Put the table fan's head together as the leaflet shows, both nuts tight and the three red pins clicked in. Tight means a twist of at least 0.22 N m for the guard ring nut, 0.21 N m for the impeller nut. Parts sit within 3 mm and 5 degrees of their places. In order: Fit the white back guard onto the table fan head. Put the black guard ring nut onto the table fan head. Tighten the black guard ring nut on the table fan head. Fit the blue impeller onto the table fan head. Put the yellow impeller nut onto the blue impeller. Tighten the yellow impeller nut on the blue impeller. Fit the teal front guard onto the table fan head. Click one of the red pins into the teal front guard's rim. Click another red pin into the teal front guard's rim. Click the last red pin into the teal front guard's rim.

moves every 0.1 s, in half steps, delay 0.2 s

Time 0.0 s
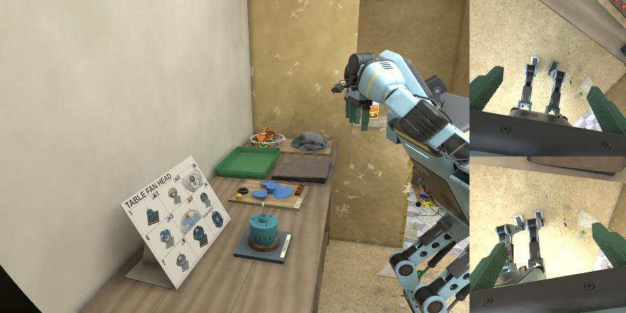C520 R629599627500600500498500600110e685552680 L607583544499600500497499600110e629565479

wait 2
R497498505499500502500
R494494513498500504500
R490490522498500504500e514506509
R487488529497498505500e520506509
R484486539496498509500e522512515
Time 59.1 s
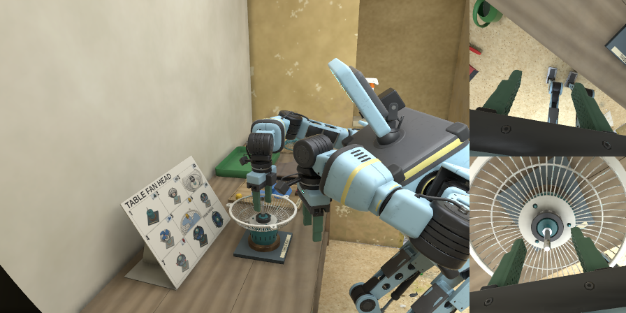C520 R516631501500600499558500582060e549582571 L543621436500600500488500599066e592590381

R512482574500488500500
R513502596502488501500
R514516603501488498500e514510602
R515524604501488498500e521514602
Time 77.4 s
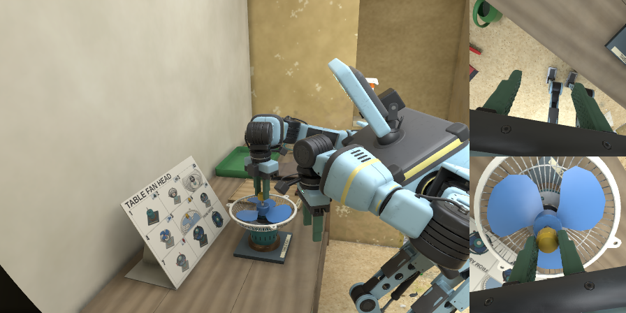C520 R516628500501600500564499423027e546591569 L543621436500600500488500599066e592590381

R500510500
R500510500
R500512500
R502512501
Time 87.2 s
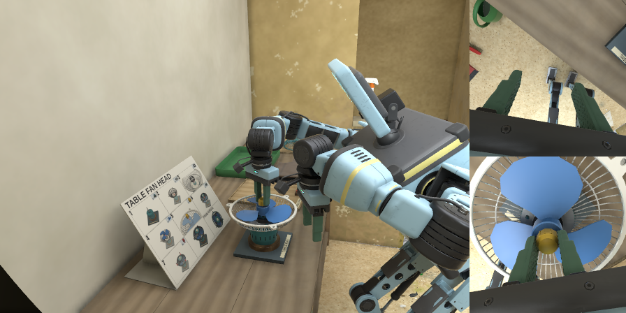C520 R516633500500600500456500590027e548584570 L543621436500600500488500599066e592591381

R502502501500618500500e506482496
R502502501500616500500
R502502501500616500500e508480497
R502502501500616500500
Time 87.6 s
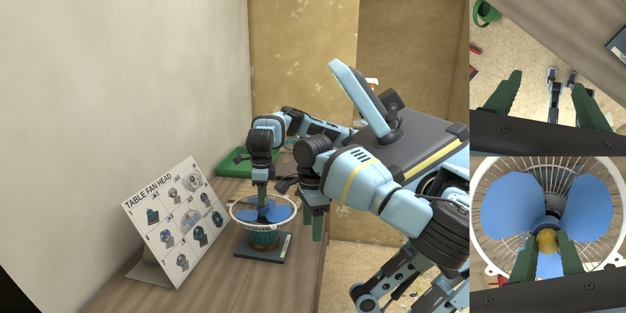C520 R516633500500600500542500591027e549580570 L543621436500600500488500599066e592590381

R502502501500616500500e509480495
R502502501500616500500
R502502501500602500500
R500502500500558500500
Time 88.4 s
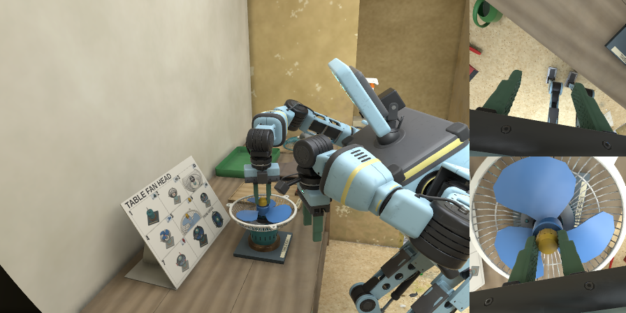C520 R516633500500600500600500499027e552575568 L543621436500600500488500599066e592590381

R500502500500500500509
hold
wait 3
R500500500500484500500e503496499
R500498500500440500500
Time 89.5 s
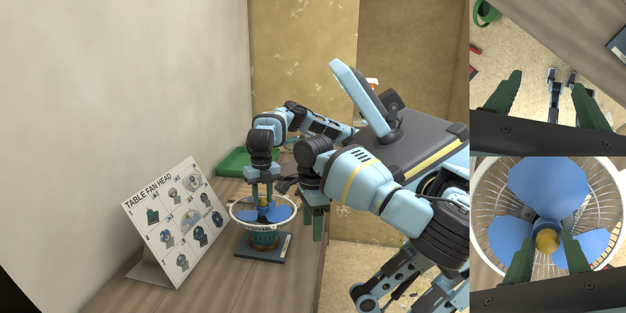C520 R516633500500600500587500550036e550578569 L543621436500600500488500599066e592591381

R500500500500382500500e493514501
R500500500500382500500
R500500500500382500500
R500502500503382499500e494518499
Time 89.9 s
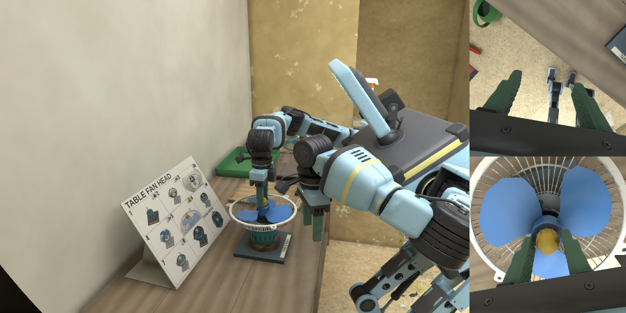C520 R516633500500600500516500599036e549582570 L543621436500600500488500599066e592591381

R500500500502382501500
R500500500500382500500e496510500
R500500500501384498500
R500500500501384498500
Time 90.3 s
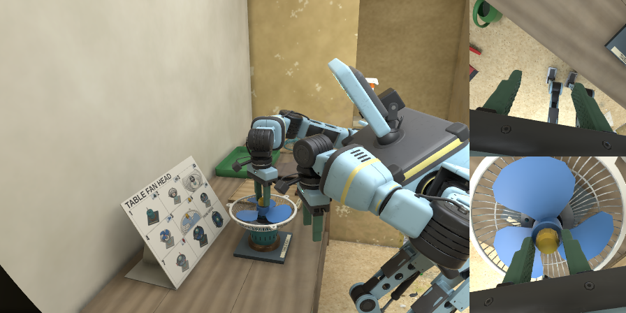C520 R516633500500600500432500574036e547585570 L543621436500600500488500599066e592590381

R500500500500382500500e496514500
R500500500500382500500
R500500500502382501500e498508499
R500500500500382500500
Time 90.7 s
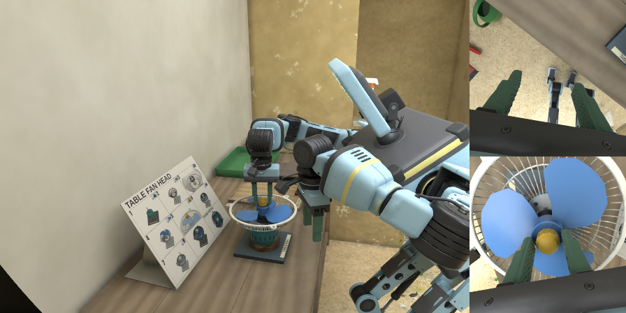C520 R516633500500600500400500494036e546589570 L543621436500600500488500599066e592591381

R500500500500382500500
R500502500500382500500e496512498
R500500500500382500500
R500498500500382500500e498508499
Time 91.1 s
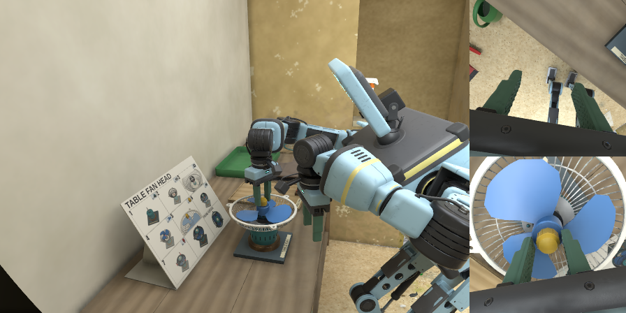C520 R516633500500600500442500418036e546592570 L543621436500600500488500599066e592591381

R500500500502398501500
R500500500502442501500
R500500500500482500500
hold
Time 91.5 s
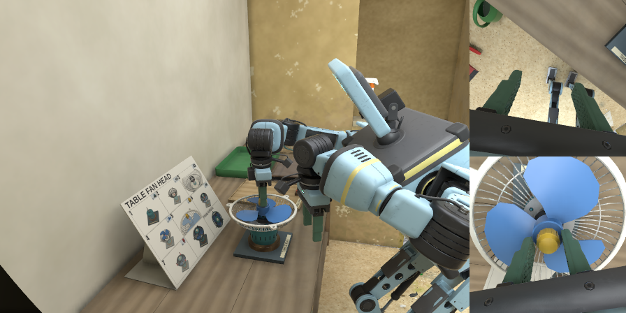C520 R516633500500600500518500402036e545593570 L543621436500600500488500599066e592591381

hold
R500500500500500500464
hold
hold
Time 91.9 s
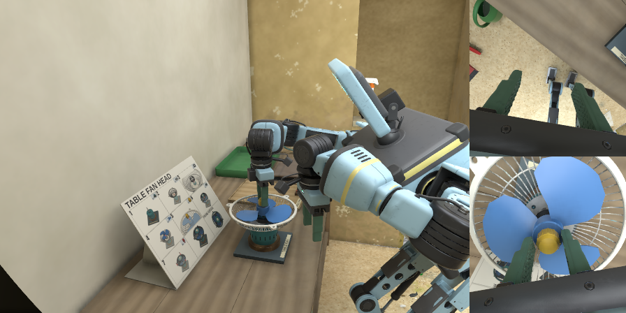C520 R516633500500600500521500402036e545593570 L543621436500600500488500599066e592591381

hold
R500500500500516500500e504480500
R500500500500560500500e508468502
R500500500500600500500
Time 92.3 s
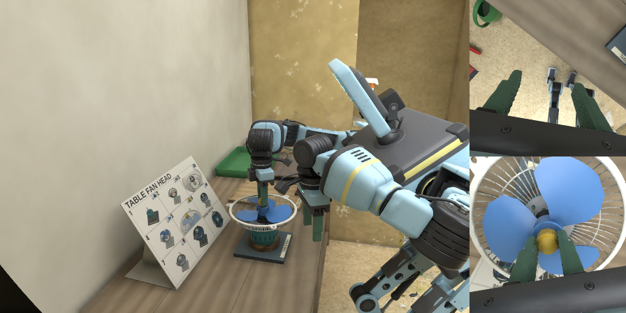C520 R516633500500600500516500401027e546592570 L543621436500600500488500599066e592591381

R500500500500616500500e504484500
R500500500500616500500
R499502502500616500500e505484503
R499502502499618502500
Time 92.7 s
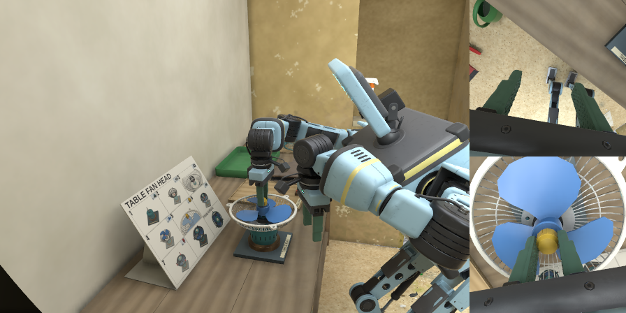C520 R516633500500600500440500420027e547588570 L543621436500600500488500599066e592590381

R499502502499618502500
R499502502500616500500e505484498
R499502502500610500500
R500502500500606500500
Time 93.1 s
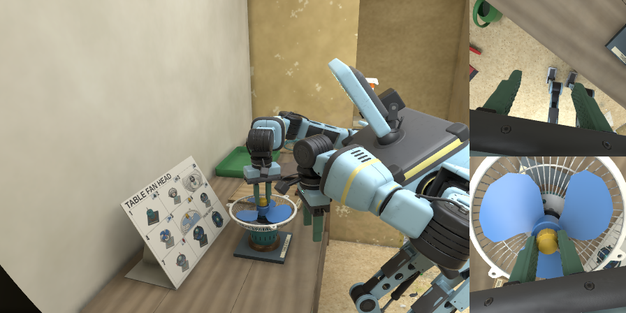C520 R516633500500600500400500497026e548584570 L543621436500600500488500599066e592591381

R500502500500610500500
R500502500500614500500
R500502500499616502500
R500502500499618502500e509478500
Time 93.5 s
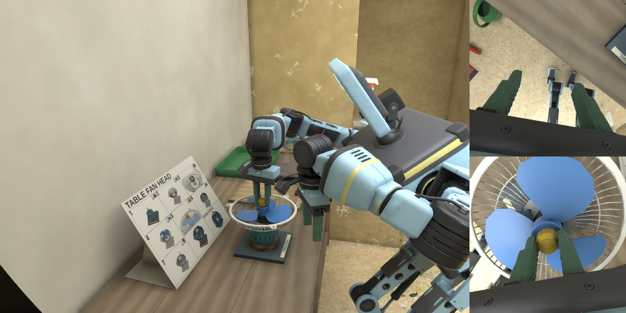C520 R516633500500600500431500572026e548582570 L543621436500600500488500599066e592591381

R501502503500618500500
R502502501500618500500
R502502501500618500500e509480495
R502502501500618500500
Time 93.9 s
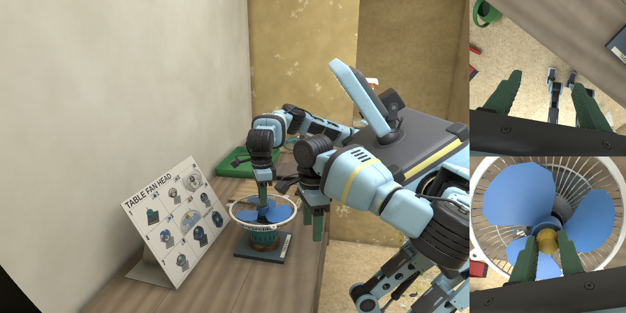C520 R516633500500600500513500599026e550579569 L543621436500600500488500599066e592590381

R502502501500616500500e511478494
R502502501500616500500
R502502501500618500500e512478492
R501502503500614500500
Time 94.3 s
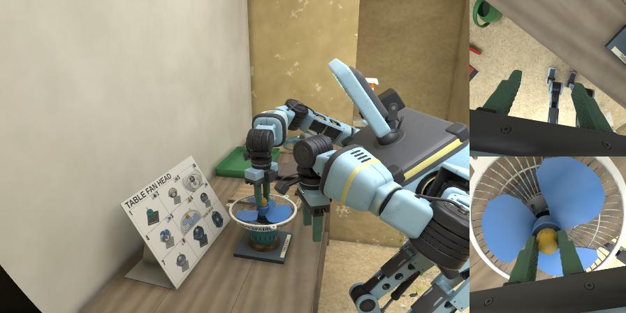C520 R516633500500600500585500552026e552574568 L543621436500600500488500599066e592591381

R501502503502572501500
R501502503502526501500
hold
hold
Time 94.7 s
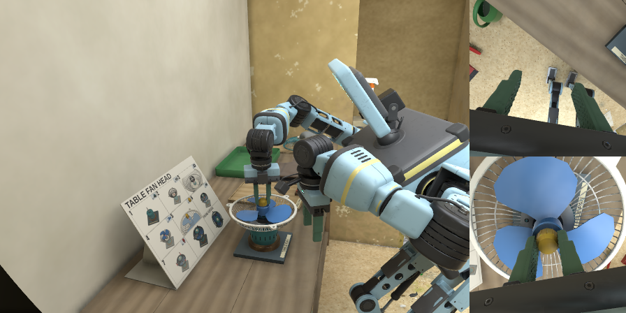C520 R516633500500600500600500500026e554571567 L543621436500600500488500599066e592591381

R500500500500500500500
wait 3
R500500500500500500514
R500500500500500500509
hold
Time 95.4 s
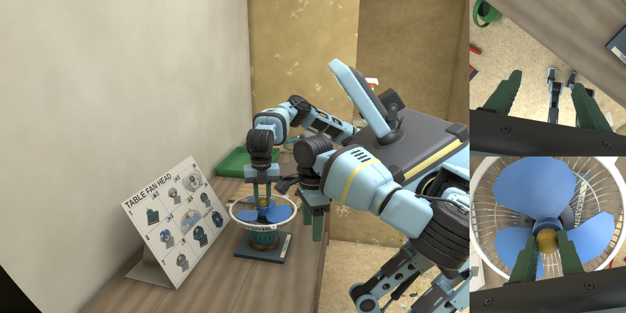C520 R516633500500600500600500499031e554571567 L543621436500600500488500599066e592591381

hold
R500500500500498500500
R500500500500466500500
R501502503500422500500
R499502502500398500500e489518508
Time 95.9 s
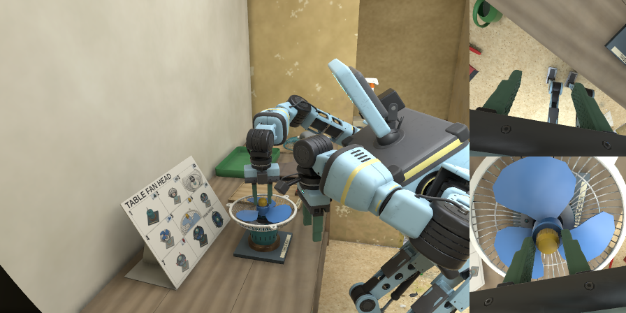C520 R516633500500600500600500503035e554572567 L543621436500600500488500599066e592591381

R500500500500392500500
R501500498500390500500e491518505
R500500500500390500500
R500500500500392500500
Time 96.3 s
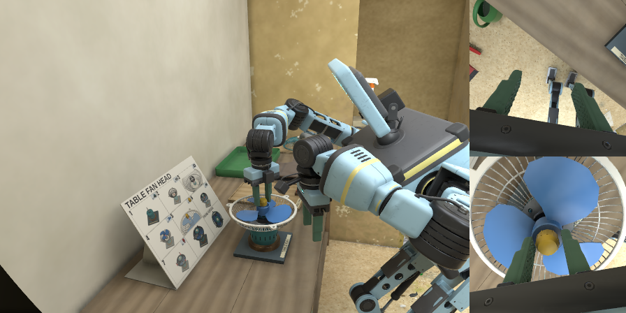C520 R516633500500600500570500571035e551576569 L543621436500600500488500599066e592591381

R500500500500392500500e491516500
R500500500503390499500
R500500500500390500500e493514501
R500502500500392500500
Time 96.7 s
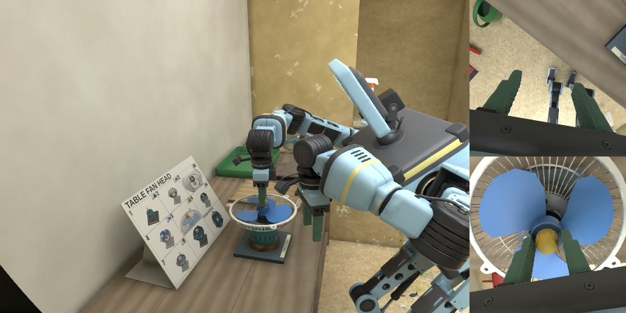C520 R516633500500600500495500600035e549580570 L543621436500600500488500599066e592591381

R500500500500392500500
R500500500501390498500e495514497
R498500499500392500500
R500500500502392501500
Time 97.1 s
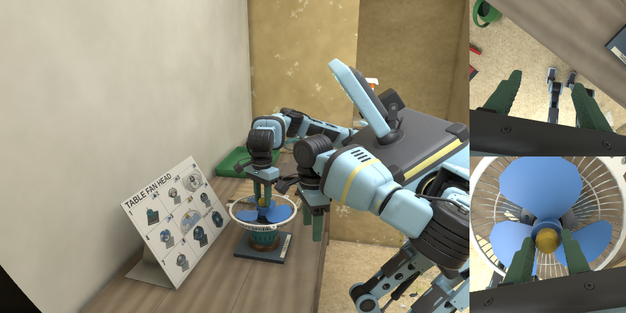C520 R516634500500600500423500563035e548584570 L543621436500600500488500599066e592591381

R500500500502390501500e496510498
R500500500500390500500
R500500500500392500500
R500500500501392498500e496514498
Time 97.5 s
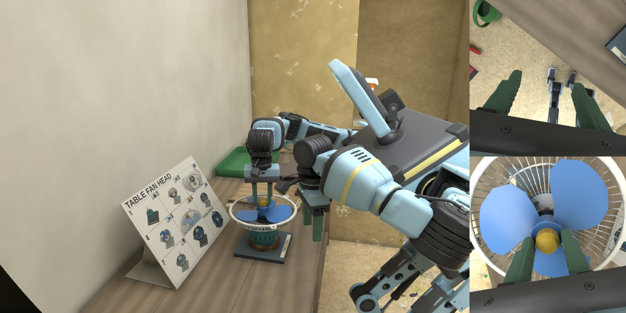C520 R516633500500600500401500486035e547587571 L543621436500600500488500599066e592591381

R501500498501390498500
R500500500500392500500e496510498
R500500500500392500500
R500500500500390500500e499506502
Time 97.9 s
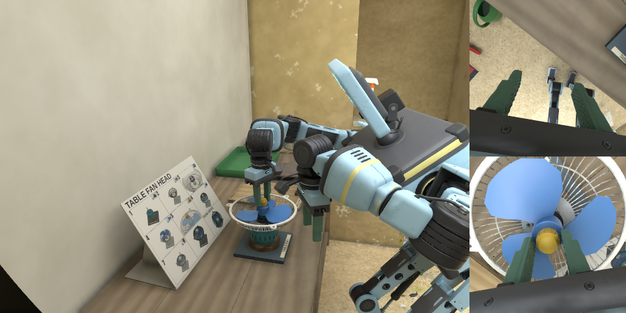C520 R516634500501600500444500417035e546590570 L543621436500600500488500599066e592591381

R500502500500392500500
R500500500500424500500
R500500500500468500500
hold
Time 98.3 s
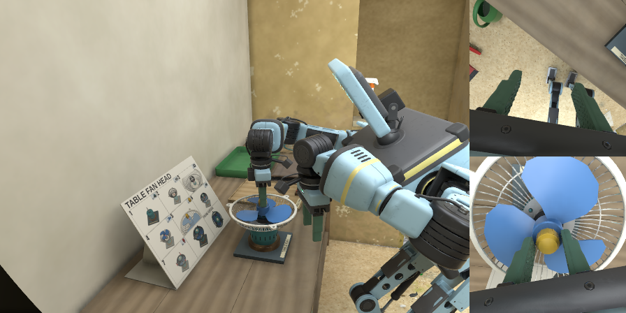C520 R516634500501600500519500402035e545592570 L543621436500600500488500599066e592591381

hold
R500500500500502500465
hold
hold
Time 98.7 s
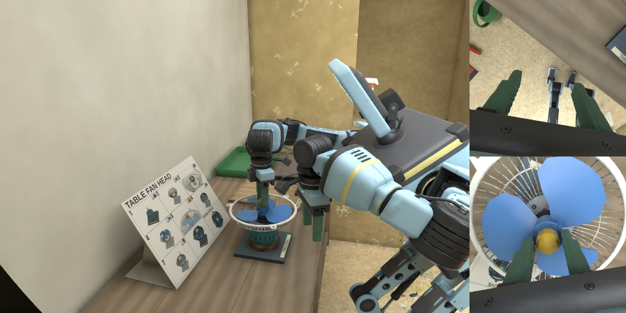C520 R516633500500600500526500403035e545592570 L543621436500600500488500599066e592591381

hold
hold
R500500500500532500500
R500500500500576500500e504488502
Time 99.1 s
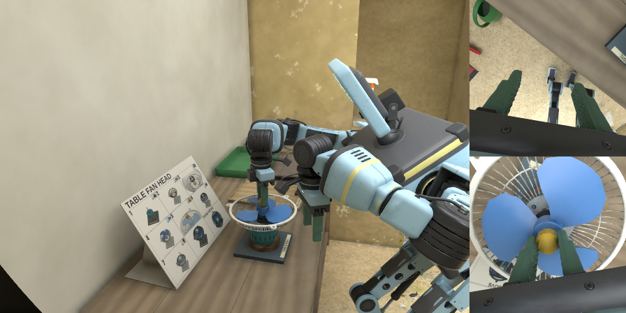C520 R516633500500600500526500403026e545592570 L543621436500600500488500599066e592591381

R500500500499600502500
R500500500499604502500
R500500500500606500500e504488502
R500500500500606500500
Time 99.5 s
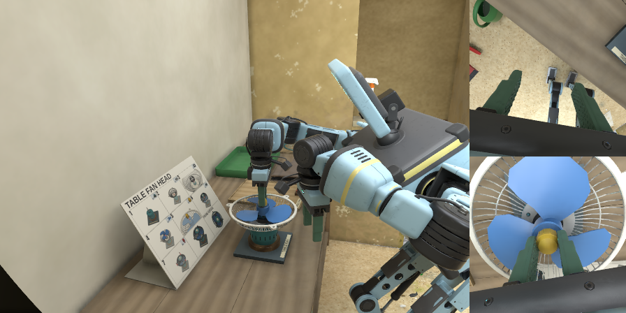C520 R516633500500600500460500408026e546590570 L543621436500600500488500599066e592591381

R500500500500606500500
R499500502500606500500e505484503
R499500502499606502500
R499500502499606502500
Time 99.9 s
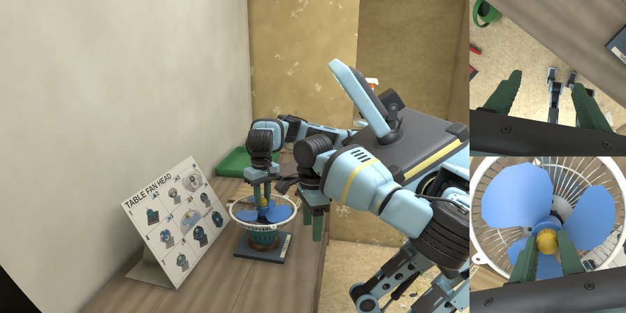C520 R516633500500600500406500466026e547587570 L543621436500600500488500599066e592591381

R499502502499606502500e504488502
R500502500499606502500
R499502502500606500500e505484498
R499502502500606500500
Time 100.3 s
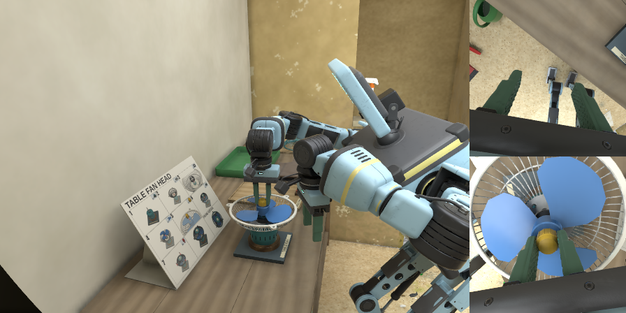C520 R516633500500600500410500544026e548585570 L543621436500600500488500599066e592591381

R501502503502606501500
R501502503502606501500e507482499
R502502501500606500500
R502502501502606501500
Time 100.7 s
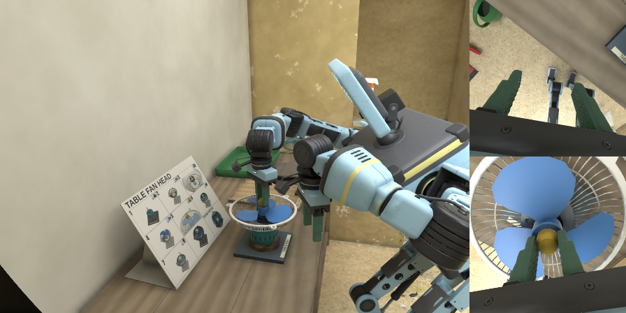C520 R516633500500600500469500595026e549581570 L543621436500600500488500599066e592591381

R502502501502580501500e508484497
R502502501500546500500
R502502501500528500500
R502502501500524500500
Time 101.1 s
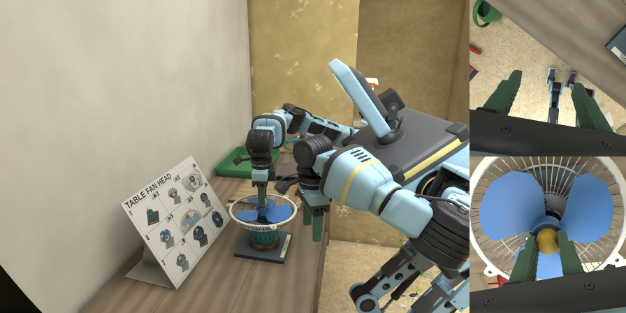C520 R516633500500600500528500596026e550578569 L543621436500600500488500599066e592591381

R502502501500518500500
R502502501500512500500
R502502501500508500500
R502502501500508500500
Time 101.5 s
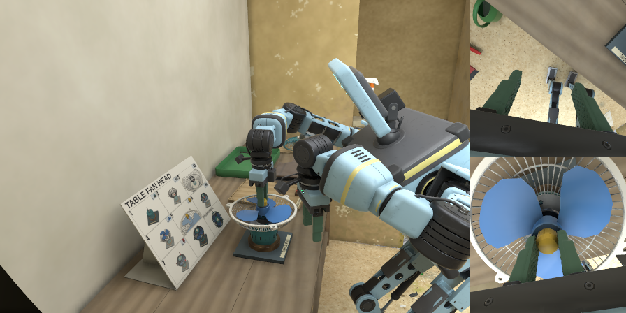C520 R516633500500600500540500592026e550578569 L543621436500600500488500599066e592591381

R502502501500508500500
R502502501500508500500
R502502501502508501500
R502502501502508501500
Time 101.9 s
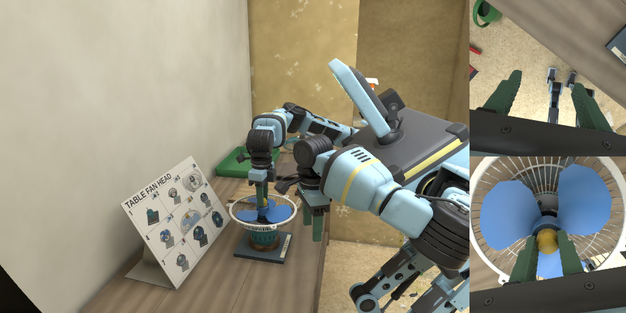C520 R516633500500600500545500589026e550578569 L543621436500600500488500599066e592591381

R500500500500498500500
hold
hold
hold
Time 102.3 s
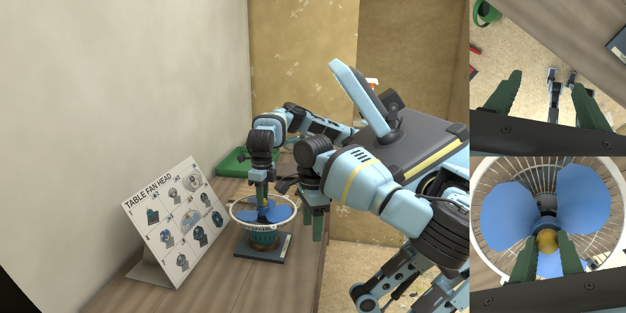C520 R516633500500600500546500589026e550578569 L543621436500600500488500599066e592591381

hold
R500500500500498500515
R500500500500498500511
hold
hold
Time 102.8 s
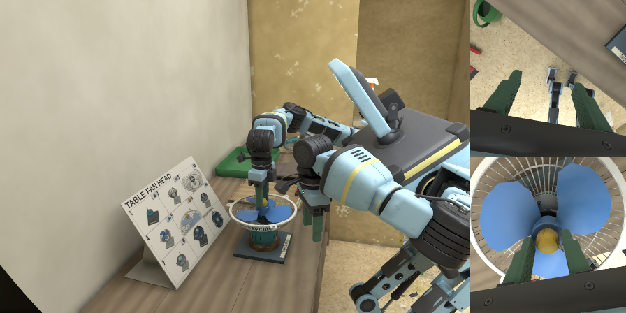C520 R516633500500600500546500589041e550578569 L543621436500600500488500599066e592591381

hold
hold
R501472503500498500525
R500446509500496500500
R499446526500492500500
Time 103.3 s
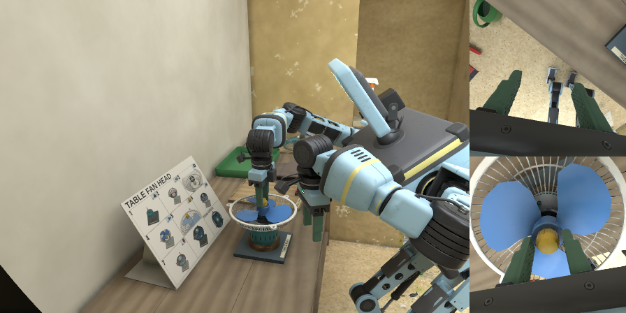C520 R516631500500600500545500589041e551577569 L543621436500600500488500599066e592591381

R498462547500488500500
R496484575500486500500e508488568
R496500595501486498500
R497510602501486498500
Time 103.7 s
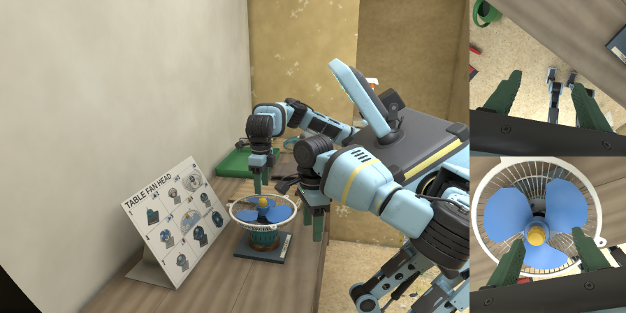C520 R515623511499600500537500593062e553574578 L543621436500600500488500599066e592590381

R497516602500484500500
R495516601500484500500e519516588
R495516601501486498500e525516584
R496516604501486498500e526520581
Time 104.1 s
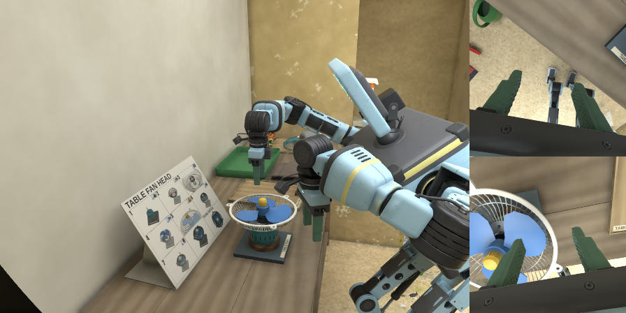C520 R515626533500600499526501596062e556577599 L543621436500600500488500599066e592591381

R496518604501484498500e530522578
R497518602500484500500e532522572
R495516601500486500500
R495516601500486500500
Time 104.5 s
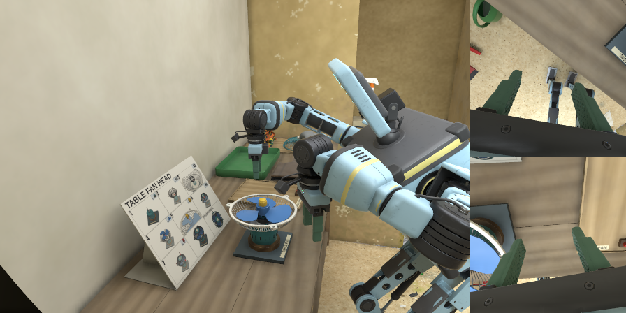C520 R514629556500600499515501599062e563581616 L543621436500600500488500599066e592590381

R494518603500486500500
R496518604503486499500e539524553
R497516602503484499500e540520547
R495516601500484500500e539526545
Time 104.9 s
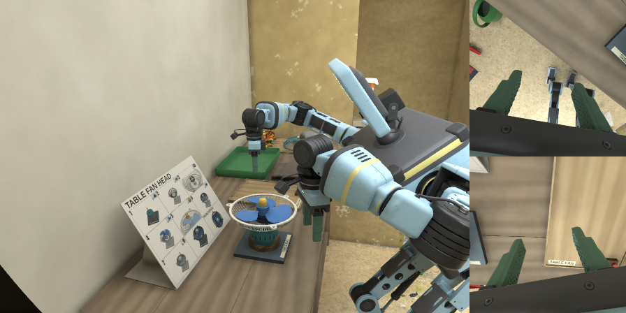C520 R514633579500600499504501600062e571588630 L543621436500600500488500599066e592590381

R494516603500486500500e539524540
R494516603500486500500
R495516601500486500500
R495518601502486501500
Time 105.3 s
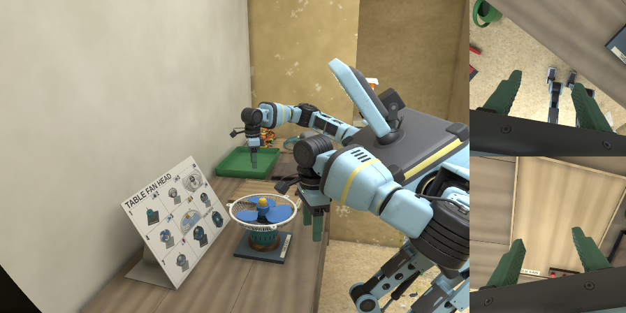C520 R513637602500600499492501600062e580593638 L543621436500600500488500599066e592590381

R495518601502484501500
R495518601500484500500
R495516601500486500500e518510513
R494516599502486501500e514504509
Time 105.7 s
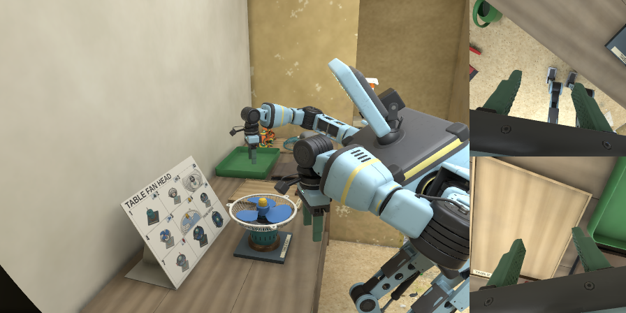C520 R513641625500600499481501598062e586599643 L543621436500600500488500599066e592590381

R495514591502486501500
R497512573502490501500
R497510554502492501500
R498504528
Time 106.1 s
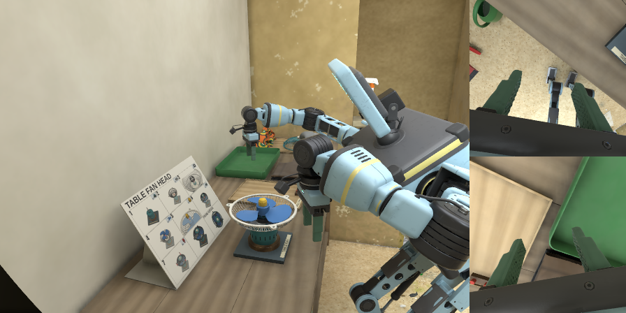C520 R512644644500600499471501596062e588600645 L543621436500600500488500599066e592591381

hold
hold
hold
hold
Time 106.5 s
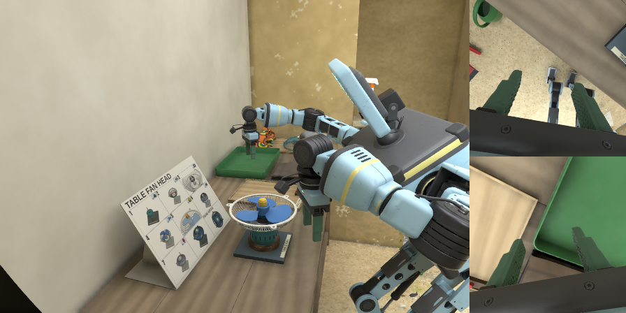C520 R512645648500600500469500595062e588600645 L543621436500600500488500599066e592591381

B500499499
R500500500 B499496497
B499492495
B498488492
B498484489
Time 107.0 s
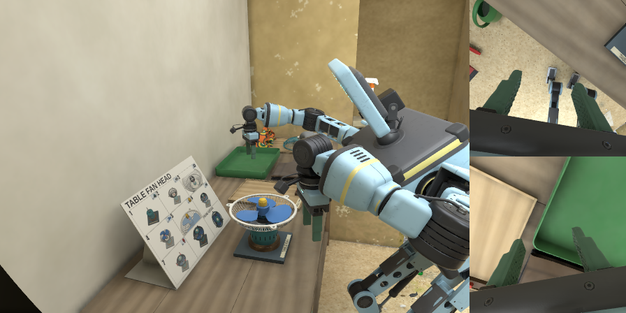C520 R513644649500600500470500595062e590600647 L543621437500600500489500599066e591591384

B497480486
B497477484
B496474482
B495471480
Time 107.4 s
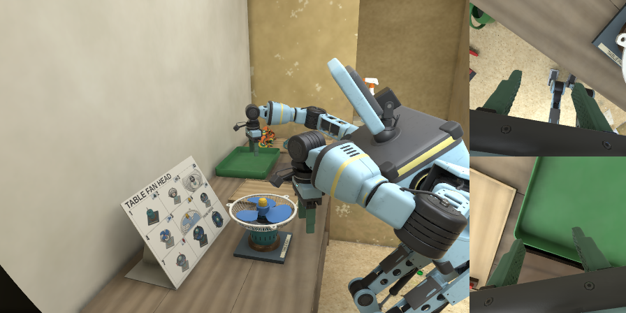C520 R518645662500600500474500596062e595600658 L540621449500600500493500600066e586591395

B495469478
B495467477
B495465476
B494463475
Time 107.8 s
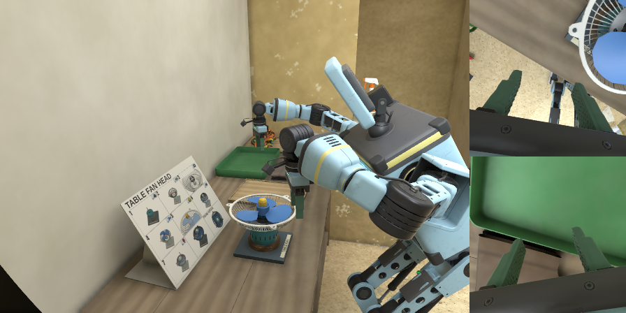C520 R529645684500600500480500598062e606600675 L538621470500600500499500600066e580591413

B494463474
B494463473
B494463474
B494463475
